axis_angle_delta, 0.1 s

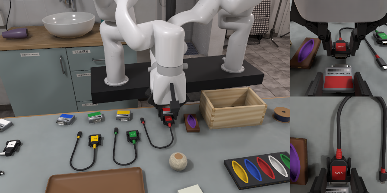R 559 -198 46, 2 0 -100, -11 -99 0, 38. L 484 -184 26, 89 -11 -44, -12 -99 0, 49. Camera 1184 -396 515, -83 16 -53, 20 98 -1

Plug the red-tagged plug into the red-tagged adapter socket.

right position: 0.0 0.0 -0.1; rotation: -0.88 -0.46 0.05 0.3; gripper: 0.0
left position: 0.0 0.0 0.0; rotation: 0.00 -0.93 0.38 0.1; gripper: 4.0
